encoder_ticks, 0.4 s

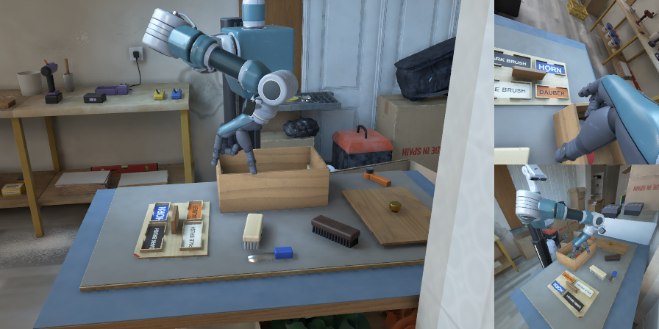R joints 112 34 -126 84 -70 108 1, 513 -247 152, 1 -4 -100, -76 -65 2, 64, tips 15 -7 124, 14 101 125, 7 44 74, -10 40 66, -21 39 59. Torso joints 711. Base. Camera 1492 -586 557, -87 33 -36, 36 93 -2
3319,2434,618,3003,1250,3278,2058,64,15,-7,124,14,101,125,7,44,74,-10,40,66,-21,39,59,711,0,0,2048

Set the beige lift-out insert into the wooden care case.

3274,2508,612,2852,1331,3292,2164,64,15,-7,124,15,101,125,7,44,74,-10,40,66,-21,39,59,712,0,0,2048
